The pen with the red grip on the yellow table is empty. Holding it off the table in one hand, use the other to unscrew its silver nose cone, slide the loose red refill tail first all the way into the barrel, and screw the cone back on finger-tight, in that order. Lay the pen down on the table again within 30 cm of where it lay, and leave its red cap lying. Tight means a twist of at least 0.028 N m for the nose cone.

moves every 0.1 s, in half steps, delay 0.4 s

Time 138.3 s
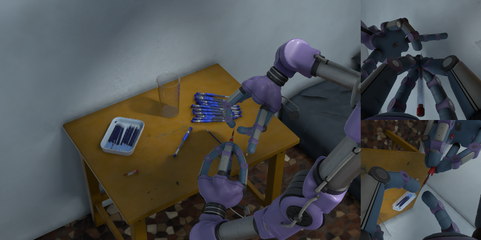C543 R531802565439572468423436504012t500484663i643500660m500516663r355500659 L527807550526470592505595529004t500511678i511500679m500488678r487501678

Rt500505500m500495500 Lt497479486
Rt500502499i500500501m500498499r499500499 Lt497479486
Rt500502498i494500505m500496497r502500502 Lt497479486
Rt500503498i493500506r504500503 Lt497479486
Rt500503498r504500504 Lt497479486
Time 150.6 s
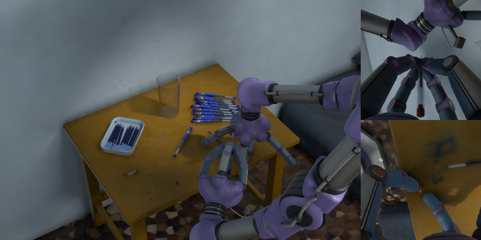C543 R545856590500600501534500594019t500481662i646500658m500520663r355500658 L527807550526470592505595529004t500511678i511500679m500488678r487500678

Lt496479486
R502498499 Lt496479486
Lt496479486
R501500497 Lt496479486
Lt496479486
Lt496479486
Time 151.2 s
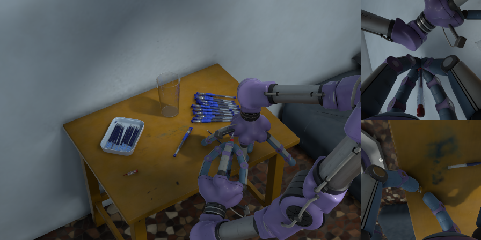C543 R545856590500600501534500594019t500481662i646500658m500519662r355500658 L527807550526470592505595529004t500511678i511500679m500488678r487500678

Lt496479486
Lt496479486r530500479
Lt496479486
Rt500503500m500497500 Lt496479486
Rt500504500m500496500 Lt496479486
Rt500504500m500495500 Lt496479486
Rt500504500m500495500 Lt496479486
Rt500504500m500495500 Lt496479486
Rt500504500m500495500 Lt496479486
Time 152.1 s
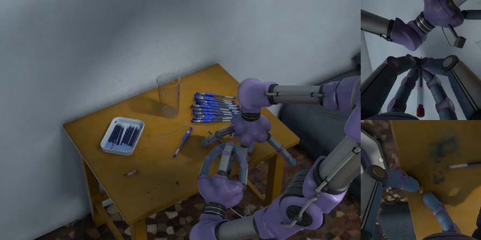C543 R545856590500600501534500594016t500483662i646500658m500518663r355500658 L527807550526470592505595529004t500511678i511500679m500488678r487500678

Rt500504500m500495500 Lt496479486
Rt500499500m500499500 Lt496479486
Rt500501498i498500502m500497497r502500501 Lt496479486
Rt500502497i493500506m500495495r508500506 Lt496479486
Rt500503498m500496497 Lt496479486
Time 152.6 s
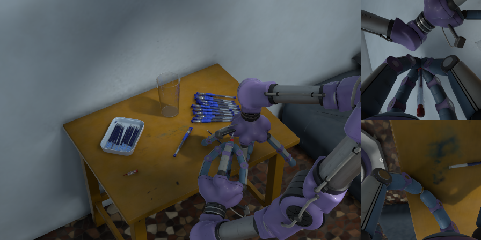C543 R545856590500600501534500594004t500488662i646500658m500512663r355500658 L527807550526470592505595529004t500511678i511500679m500488678r487500678

Ri492500506r508500506 Lt496479486
Ri492500506r508500505 Lt496479486
Ri492500506r508500505 Lt496479486
Rt500503498i492500505r506500504 Lt496479486
Ri492500505r504500503 Lt496479486
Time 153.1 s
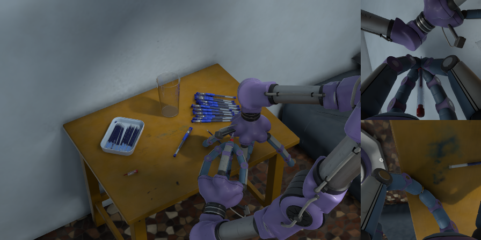C543 R545856590500600501534500594002t500489662i641500662m500510662r360500662 L527807550526470592505595529004t500511678i511500679m500488678r487500678

R502498499i492500505r504500503 Lt496479486
R502496499i492500505r505500503 Lt496479486
R502492499i492500505r505500503 Lt496479486r530501478
R500490500i493500504r505500503 Lt496479486
R500482500i494500503r505500503 Lt496479486
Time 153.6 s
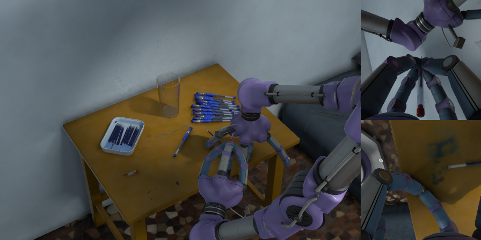C543 R545856590499600501534500594002t500489662i633500667m500510662r370500669 L527807550526470592505595529004t500511678i511500679m500488678r487500678

R500472500 Lt496479486
R500464500497500499500i497500502 Lt496479486
R501464502 Lt496479486
R499474503 Lt496479486
R500490500498500501500 Lt496480486
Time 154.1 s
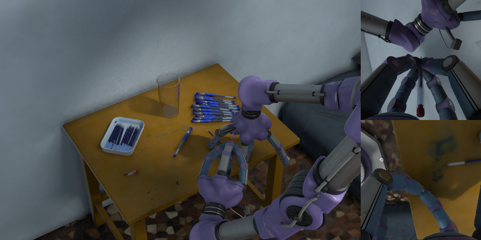C543 R545852590499600501534500594002t500489662i623500673m500510662r378500674 L527807550526470592505595529004t500511678i511500679m500488678r487500678

Lt496480486
Lt496479487
Lt496479487
R495488498490494503500 L496498502497502495500t496479487
R488472495479486507500 L494496506496504489500t496479486
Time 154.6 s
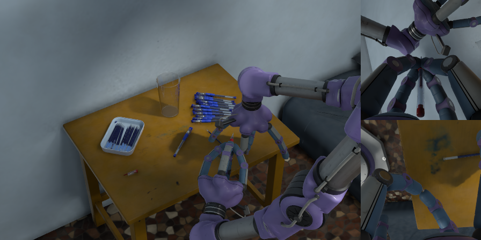C543 R545846590499600499534501594002t500489662i621500675m500510662r379500674 L527807550526470592505595529004t500511678i511500679m500488678r487501678

R483462494474480510500 L492496507495504487500t496479486
R482462492473480513500 L492496507494504485500t496479486
R482462492471480514500 L492494507494506485500t496479486
R483462494472480515500 L492494507494506485500t496479486
R483462494472480515500 L492494507495504487500t496479486
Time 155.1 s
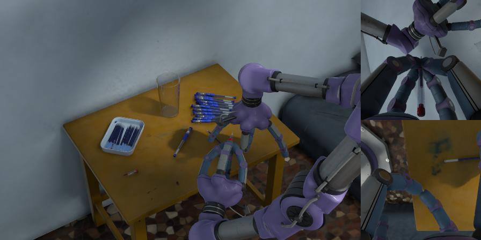C543 R543842589496599489527511596002t500489662i621500675m500510662r379500674 L526806551526471592511596527004t500511678i511500679m500488678r487501678

R482462492472482515500 L494496506495504487500t496479486
R482464492471482518500 L492496507494506485500t496479486
R483464494472482520500 L489494506494506485500t496479486
R484464493472482520500 L491494505495504487500t496479486
R482462492474484519500 L492494507495504487500t496479486
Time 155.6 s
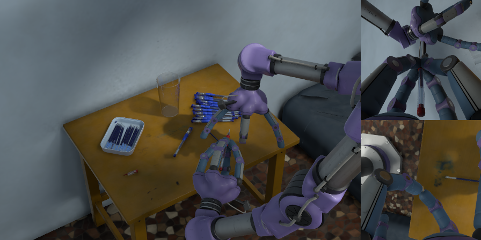C543 R539832585488593464506537593002t500489662i621500675m500510662r379500674 L524805552526472592524595522004t500511678i511500679m500488678r487501678

R482464492475484521500 L492496507494504485500t496479486
R483464494476486522500 L492494507494504485500t496479486
R484464493474486523500 L492496507495504487500t496479486i470501479
R484464491474486523500 L492496507495504487500t496479486m501527481
R482466492477486524500 L492494507494506485500t496479486
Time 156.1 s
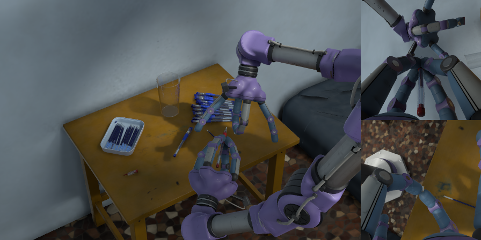C543 R534822582480578441484557581002t500489662i621500675m500510662r379500674 L522804554527473593538591515004t500511678i511500679m500488678r487501678

R482466492477488524500 L492494507494506485500t496479486
R484466491477490524500 L490494508495504487500t496478484i468500476m500529479r532500476
R484464491476490527500 L492494507495504487500t496478484
R484464491476490527500 L494494506494504485500t496479486i470501478m500528481r530500478
R482466492478492526500 L491496505494504485500t496479486m500527481
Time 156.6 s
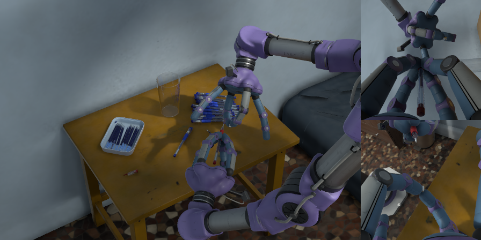C543 R529811579474558423461567563002t500489662i621500675m500510662r379500674 L520802556528474593551586509004t500511678i511501679m500488678r488501678

R484466491478494526500 L491496505495504487500t496479486
R483466489478494526500 L492494507495504487500t496479486
R487476493485496518500 L496496505497504490500t496479486
Lt496479486
Lt496479486r530501479
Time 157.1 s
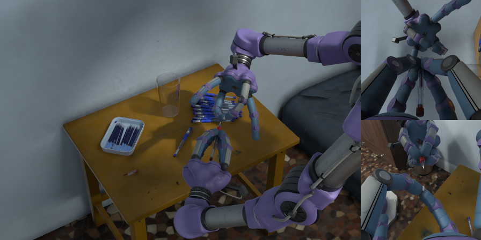C543 R524802577471536411442567546002t500489662i621500675m500510662r379500674 L518801557528475593561579503004t500511678i511500679m500488678r488500678

R500500500500500500500 Lt496479486
Lt496479486i470500478
R500502496 Lt496479486
R498502492 Lt496479486
R496504489 Lt496479486
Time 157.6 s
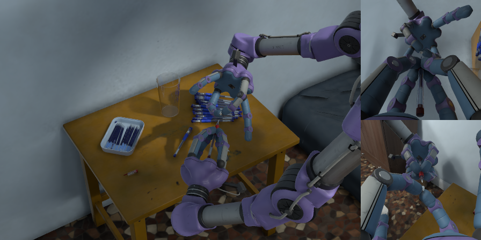C543 R522797575469522407432563537002t500489662i621500675m500510662r379500674 L517800558528475593566575500004t500511678i511500679m500488678r488500678

R496504489 Lt496479486
R498502492 Lt496479486
Lt496479486i470501478
Lt496479486
Lt496479486
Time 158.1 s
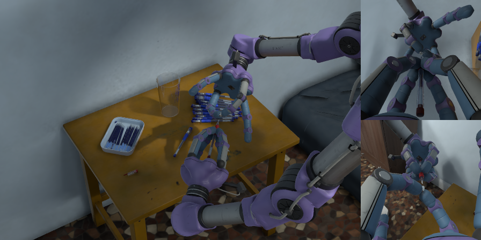C543 R522797574469522407432563537002t500489662i621500675m500510662r379500674 L517800558528475593566575500004t500511678i511500679m500488678r488500678

Lt496479487
R498502496495502503500 Lt496479487
R497502495489504506500 Lt496479486
R496502493491504505500 Lt496479486
R498502492 Lt496479486
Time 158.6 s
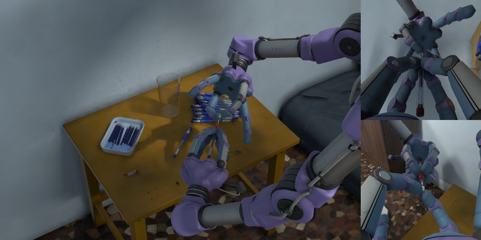C543 R521797573469522407432563537002t500489662i621500675m500510662r379500674 L517800558528475593566575500004t500511678i511500679m500488678r488500678

Lt496479486
Lt496479486
Lt496479486
Lt496479486
Lt496479486
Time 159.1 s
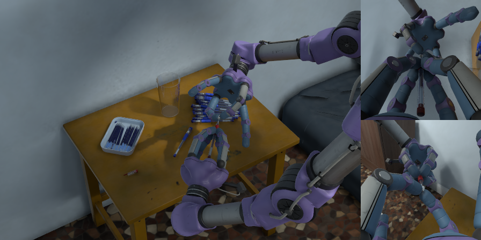C543 R521798571467516407431563536002t500489662i621500675m500510662r379500674 L517800558528475593566575500004t500511678i511500679m500488678r488500678

R499500498 Lt496479486
R497502495 Lt496479486
R497504490 Lt496479486
R497502490 Lt496479486
R499502494 Lt496479486
Lt496479486r530500479
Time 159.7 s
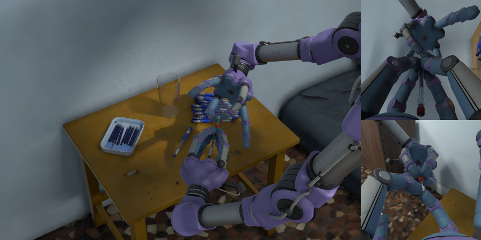C543 R521798571467516407431563536002t500489662i621500675m500510662r379500674 L517800558528475593566575500004t500511678i511500679m500488678r488500678

Lt496479486
Lt496479486
Lt496479486
R499500498 Lt496479486
R497500495 Lt496479486
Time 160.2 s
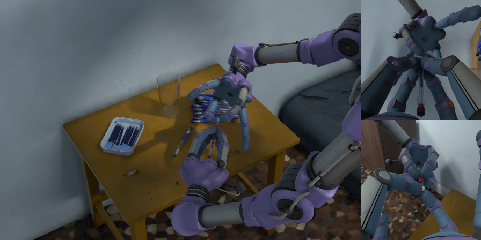C543 R520798569467516407431563536002t500489662i621500675m500510662r379500674 L517800558528475593566575500004t500511678i511500679m500488678r488500678

R497502495 Lt496479486
R498502496 Lt496479486
R501500497 Lt496479486
R500500496 Lt496479486
Lt496479485
